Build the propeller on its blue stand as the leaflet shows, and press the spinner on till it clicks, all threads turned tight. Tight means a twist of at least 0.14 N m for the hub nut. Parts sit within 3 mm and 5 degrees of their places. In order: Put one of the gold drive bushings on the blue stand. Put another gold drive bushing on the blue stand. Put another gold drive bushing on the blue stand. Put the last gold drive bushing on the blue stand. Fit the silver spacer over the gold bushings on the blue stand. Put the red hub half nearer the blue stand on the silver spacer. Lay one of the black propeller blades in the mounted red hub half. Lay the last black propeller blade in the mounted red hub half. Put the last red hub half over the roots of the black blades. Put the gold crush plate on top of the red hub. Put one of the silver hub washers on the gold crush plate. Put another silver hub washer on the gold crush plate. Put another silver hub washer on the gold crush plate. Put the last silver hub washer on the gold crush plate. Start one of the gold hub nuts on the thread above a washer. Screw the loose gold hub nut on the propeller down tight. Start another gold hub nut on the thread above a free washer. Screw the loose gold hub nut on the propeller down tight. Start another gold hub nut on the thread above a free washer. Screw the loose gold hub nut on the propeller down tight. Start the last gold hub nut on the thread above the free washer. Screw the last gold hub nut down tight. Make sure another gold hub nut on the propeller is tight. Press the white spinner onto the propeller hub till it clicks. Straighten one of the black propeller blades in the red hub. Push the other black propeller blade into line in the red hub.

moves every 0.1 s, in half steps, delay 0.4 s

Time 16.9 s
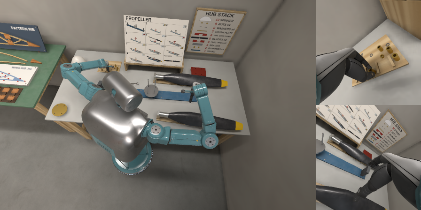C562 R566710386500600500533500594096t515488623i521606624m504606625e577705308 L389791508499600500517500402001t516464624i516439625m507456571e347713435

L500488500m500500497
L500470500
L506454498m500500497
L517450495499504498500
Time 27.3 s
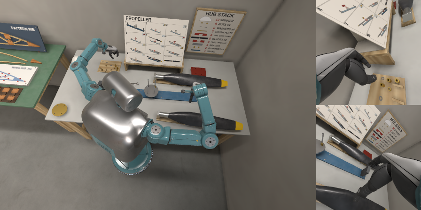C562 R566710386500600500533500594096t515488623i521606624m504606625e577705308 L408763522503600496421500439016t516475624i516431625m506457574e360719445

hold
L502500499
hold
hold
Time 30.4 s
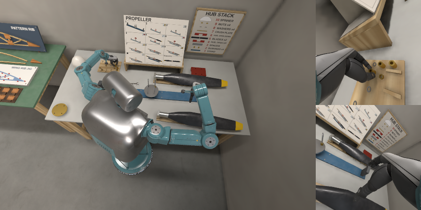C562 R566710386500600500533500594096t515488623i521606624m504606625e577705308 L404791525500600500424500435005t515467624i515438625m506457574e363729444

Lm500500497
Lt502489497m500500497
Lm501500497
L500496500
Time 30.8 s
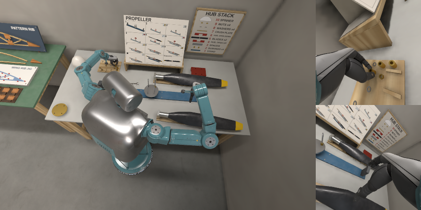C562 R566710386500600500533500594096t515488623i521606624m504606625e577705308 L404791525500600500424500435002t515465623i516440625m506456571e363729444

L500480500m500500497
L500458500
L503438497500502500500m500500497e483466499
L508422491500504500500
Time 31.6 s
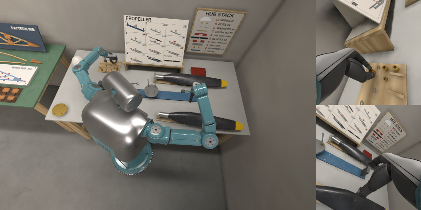C562 R566710386500600500533500594096t515488623i521606624m504606625e577705308 L404780524500600500423500436002t515465624i516440625m507456564e361725444

L581438430498516501500
L586450426498516499500
L590460423498516499500
L591466420499518498500
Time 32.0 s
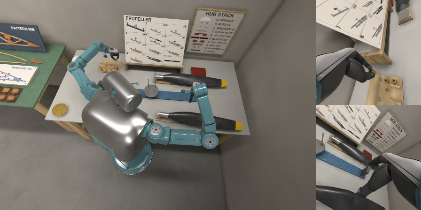C562 R566710386500600500533500594096t515488623i521606624m504606625e577705308 L414761516500600501419500442002t515465624i516440625m507455563e356718443

L591472420500520500500
L593476420498518501500e537506524
L592480418498518499500e545510526
L594482417499518498500e554514527
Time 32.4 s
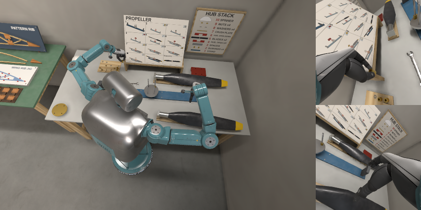C562 R566710386500600500533500594096t515488623i521606624m504606625e577705308 L433750499500600500412500452002t515465624i516440625m507455563e357716444

L592486418500518500500
L592488418500516500500
L595488419499514498500
L593490420498514499500
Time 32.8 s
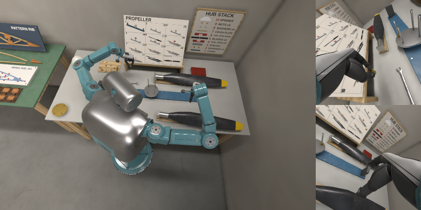C562 R566710386500600500533500594096t515488623i521606624m504606625e577705308 L450746484499600500407500463002t515465624i516440625m507455563e365718448

L586492424498512499500
L577492431500510500500
L560494449
L540498465499504498500
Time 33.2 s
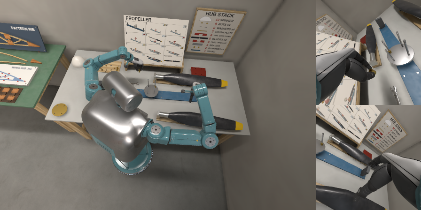C562 R566710386500600500533500594096t515488623i521606624m504606625e577705308 L471743466500600501403500474002t515465624i516440625m507455563e381721455

L520500482499502498500
hold
hold
hold
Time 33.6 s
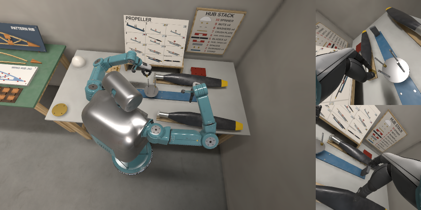C562 R566710386500600500533500594096t515488623i521606624m504606625e577705308 L488741451500600500402500481002t515465624i516440625m507455563e398723458

L498508499
L497518497t503489496
L498520499
L500518500
L500516500
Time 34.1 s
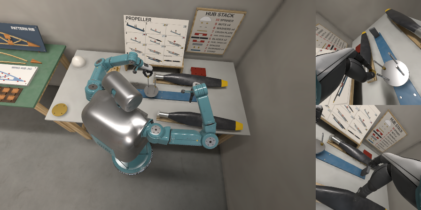C562 R566710386500600500533500594096t515488623i521606624m504606625e577705308 L490741450500600500402500482002t515465624i516440625m507455563e401723458

L500512500
L500508500
Le499494502
L498504501501500502500
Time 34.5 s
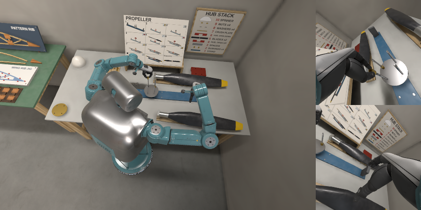C562 R566710386500600500533500594096t515488623i521606624m504606625e577705308 L489745449500600500402500482002t516465624i516440625m507455563e400725457

hold
L500500500
L500490500
L501480502
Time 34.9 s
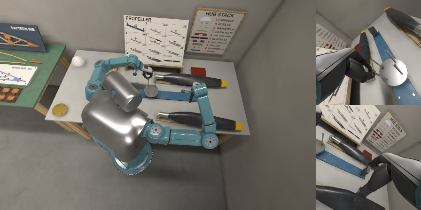C562 R566710386500600500533500594096t515488623i521606624m504606625e577705308 L489746449501600500402501482002t516465623i516440625m507455563e399725457

L501472502
L500472500
L499484498
hold
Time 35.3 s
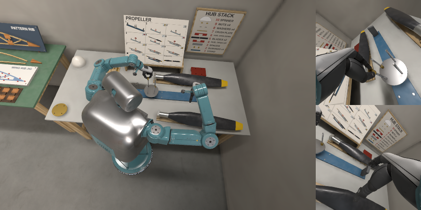C562 R566710386500600500533500594096t515488623i521606624m504606625e577705308 L489746449500600500402500482002t516465623i516440625m507455563e399724458

L500498500
hold
Lt501490497i502511496
hold
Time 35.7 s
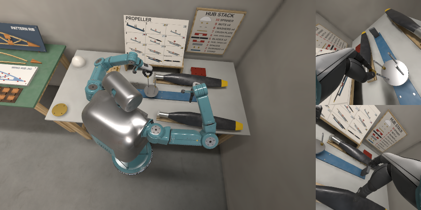C562 R566710386500600500533500594096t515488623i521606624m504606625e577705308 L489741449500600500402500482002t516465623i516440625m507455563e401722458

L500508500
L502518501
L502524501
L502522501
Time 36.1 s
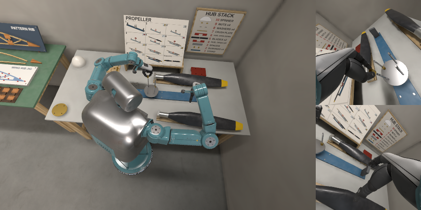C562 R566710386500600500533500594096t515488623i521606624m504606625e577705308 L489741449500600500402500482002t516465623i516440625m507455563e401722458

L500518500
L500516500
L500512500
hold
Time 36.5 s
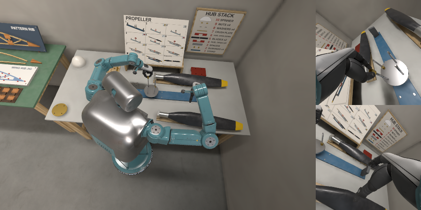C562 R566710386500600500533500594096t515488623i521606624m504606625e577705308 L489743449500600500402500482002t516465624i516441625m507455563e400724458

hold
L499492502
L499480502
L500472500
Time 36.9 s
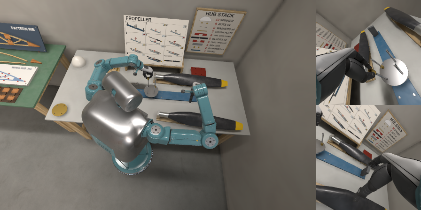C562 R566710386500600500533500594096t515488623i521606624m504606625e577705308 L490746449500600500402500482002t516465624i516441625m507455563e400725457

L499474498
L500484500
L500494500
hold
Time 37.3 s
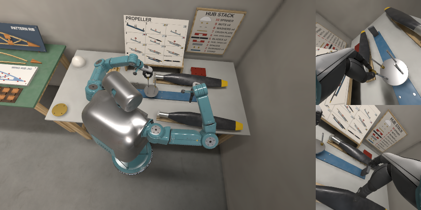C562 R566710386500600500533500594096t515488623i521606624m504606625e577705308 L490745450500600500402500482002t516466624i516441625m507455563e400724458

hold
L502512499
L504522499
L502524499
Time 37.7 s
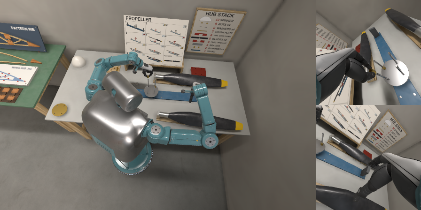C562 R566710386500600500533500594096t515488623i521606624m504606625e577705308 L489741450500600500402500482002t516466624i516441625m507455563e401722458

L502520499
L500516500
L500514500
hold
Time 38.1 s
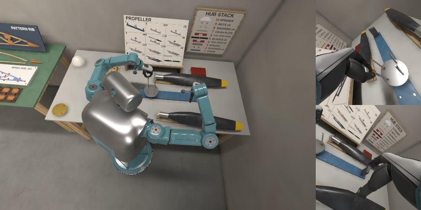C562 R566710386500600500533500594096t515488623i521606624m504606625e577705308 L490743449500600500402500482002t516466624i516441625m507455563e401724458

hold
L499506502
hold
L499504502
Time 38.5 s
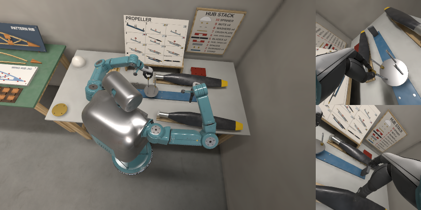C562 R566710386500600500533500594096t515488623i521606624m504606625e577705308 L490747449500600500402500482002t516465624i516441625m507455563e400725457

L499492502
L499480502
L500474500
L501474498
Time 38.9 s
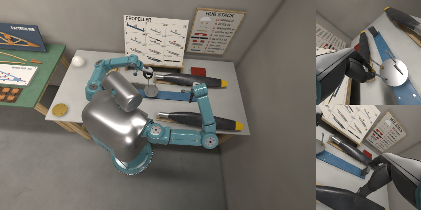C562 R566710386500600500533500594096t515488623i521606624m504606625e577705308 L490747449500600500402500482002t516465624i516441625m507455563e400725457

L500482500
hold
L500500500
hold
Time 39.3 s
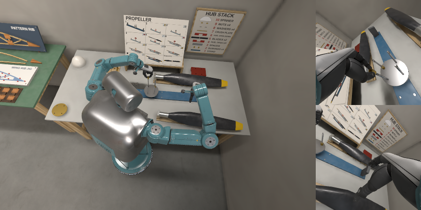C562 R566710386500600500533500594096t515488623i521606624m504606625e577705308 L490743449500600500402500482002t516466624i516441625m507455563e401724458

hold
hold
L499512502
L499522502
L499524502
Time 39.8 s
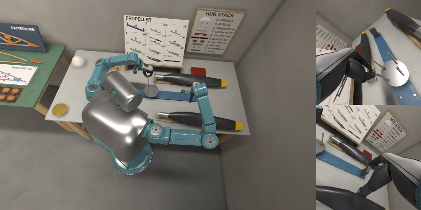C562 R566710386500600500533500594096t515488623i521606624m504606625e577705308 L490741449500600500402500482002t516466624i516441625m507455563e401723458

L501518502
L500516500
L500514500
L500508500
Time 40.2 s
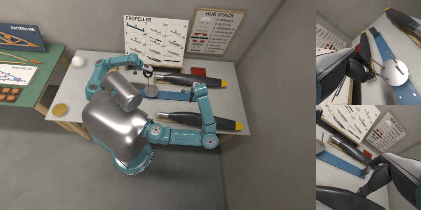C562 R566710386500600500533500594096t515488623i521606624m504606625e577705308 L490744450500600500402500482002t516466624i516441625m507455563e401724458

hold
hold
L500516500498500499500
L501530502493500498500
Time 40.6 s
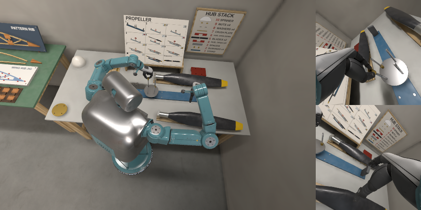C562 R566710386500600500533500594096t515488623i521606624m504606625e577705308 L490747450500600500402500482002t516466624i516441625m507455563e400726457

L499532504480500496500
L498526507467500493500
L498528509456500492500
L498532509453500491500
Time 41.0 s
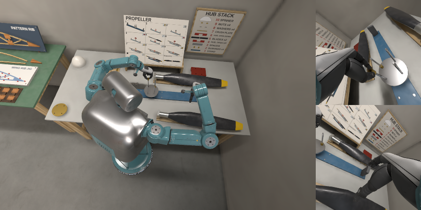C562 R566710386500600500533500594096t515488623i521606624m504606625e577705308 L490749450500600500402500482002t516466624i516441625m507455563e399727457

L498534509458500492500
L500536506467500495500
L501546502480500498500
L500554500
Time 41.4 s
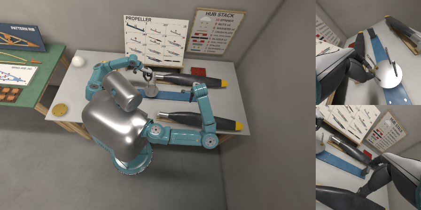C562 R566710386500600500533500594096t515488623i521606624m504606625e577705308 L490755450504597477402500482003t516466624i516441625m507455563e396732455

L500554500e493516492
L500548500e496512493
L500536500
L500526500
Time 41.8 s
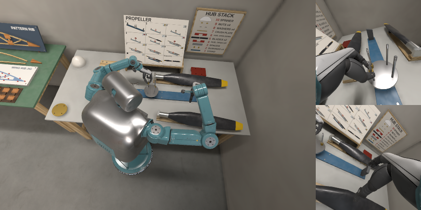C562 R566710386500600500533500594096t515488623i521606624m504606625e577705308 L490765450508588454402500482003t516466624i516441625m507455563e394738452

L500514500
hold
hold
Lt501491498i501507498
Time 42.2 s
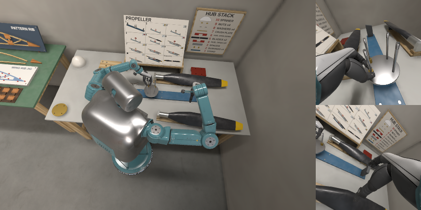C562 R566710386500600500533500594096t515488623i521606624m504606625e577705308 L490773450508588454402500482003t516466624i516441625m507455563e393741450

Lt500497499i500503499
Lt500501500i500499500
Lt500501500i500499500
Lt500502500i500498500
Lt500502500i500498500
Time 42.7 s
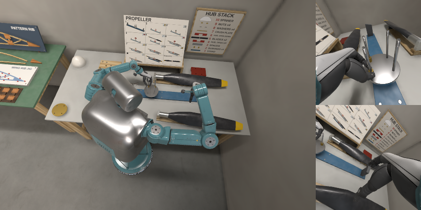C562 R566710386500600500533500594096t515488623i521606624m504606625e577705308 L490775450508588454402500482003t516466624i516441625m507455563e393742450

Lt500506500i500494500m500500502
Lt500507500i500494500
Li499495500m500501507
Li499497500m500502508
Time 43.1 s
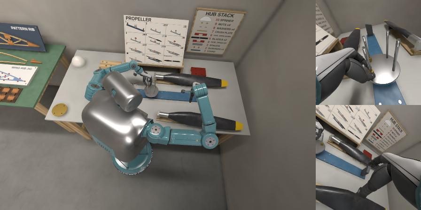C562 R566710386500600500533500594096t515488623i521606624m504606625e577705308 L490775450508588454402500482006t515468624i516438625m507455563e393742450

Lm500501507
Lm500500502
Lm499500502
Lm499500502
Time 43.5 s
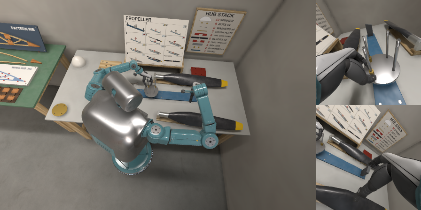C562 R566710386500600500533500594096t515488623i521606624m504606625e577705308 L490775451508588454402500482015t515475624i515432625m507456567e393742450

hold
L500496500
L498480509m500499501
L496462520
L495444531
L494430535
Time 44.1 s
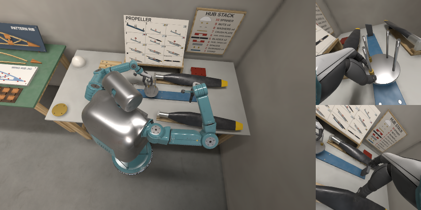C562 R566710386500600500533500594096t515488623i521606624m504606625e577705308 L490775450508588454402500482016t515475624i515431625m506457573e393742450

L488422537
L479422540504500501500
L455432551509500502500
L429448561509500503500
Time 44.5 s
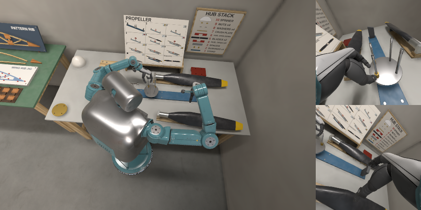C562 R566710386500600500533500594096t515488623i521606624m504606625e577705308 L489765455508588454402500482017t515475624i515431625m506457574e394739452

L411468571511500503500
L404484575513500502500e443470496
L401496572516500504500
L401504572518500503500
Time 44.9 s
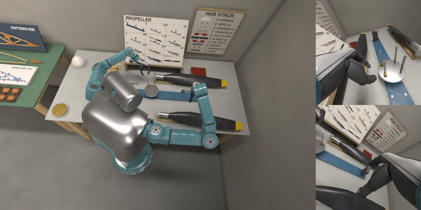C562 R566710386500600500533500594096t515488623i521606624m504606625e577705308 L481750465508590458402500482017t515475624i515431625m506456574e393731455

L401514572518500503500
L402522569518500505500
L402526569518500505500
L404532569518500505500
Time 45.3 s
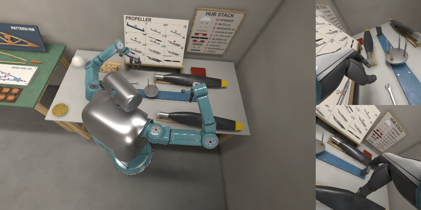C562 R566710386500600500533500594096t515488623i521606624m504606625e577705308 L463747479506594466402500482017t515475624i515431625m506456574e381725454

L405540566520500504500
L406548564518500503500
L410558561516500504500
L419570556516500504500
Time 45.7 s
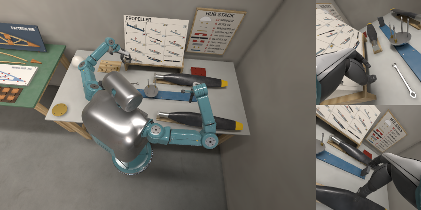C562 R566710386500600500533500594096t515488623i521606624m504606625e577705308 L439752497504598481402500482017t515475624i515431625m506456574e372723451

L436580544514500504500e501512498
L454582533509500503500
L474570518507500502500
L492552507
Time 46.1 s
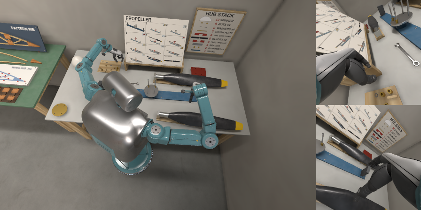C562 R566710386500600500533500594096t515488623i521606624m504606625e577705308 L421761509502600492402501482017t515475624i515431625m506456574e367723449

L499526502502500501500
L500508500
hold
hold
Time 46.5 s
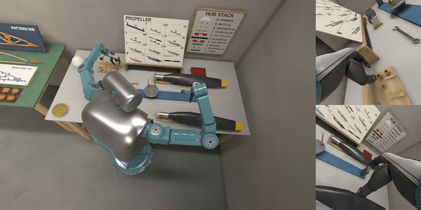C562 R566710386500600500533500594096t515488623i521606624m504606625e577705308 L410780517500600499402500482017t515475624i515431625m506456574e369727448

L500514500
L498530501
L499538502
L499536502502502499500
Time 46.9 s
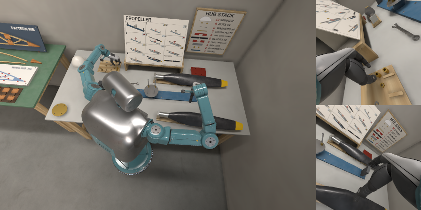C562 R566710386500600500533500594096t515488623i521606624m504606625e577705308 L410782517500600500402500482017t515475624i515431625m506456574e369728448

L500530500
L499520498
L500510500
hold
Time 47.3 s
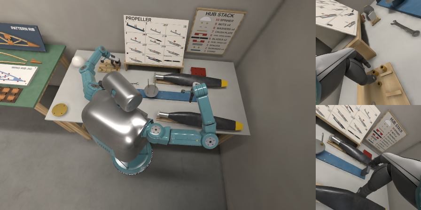C562 R566710386500600500533500594096t515488623i521606624m504606625e577705308 L410787517500600500402500482017t515475624i515431625m506456574e371730448

hold
hold
Lt500496500i500504500
hold
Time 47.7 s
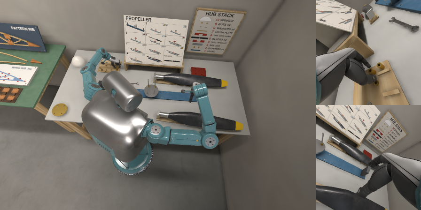C562 R566710386500600500533500594096t515488623i521606624m504606625e577705308 L410791517500600500401500483017t515475624i515431625m506456574e372732448

Li500504500
Lt500497500i500504500
Lt500497500i500504500
Lt500497500i500504500
Lt499497500i500504500
Lt500497500i501504500
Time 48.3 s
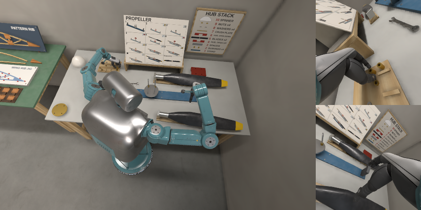C562 R566710386500600500533500594096t515488623i521606624m504606625e577705308 L410791518500600500401500483011t515472624i515434625m506456574e373732448

Lt500497500i501505500
Lt500499500i500502500
Lt501495499i501506498m500500498
Lt501490497i501509496m500500497
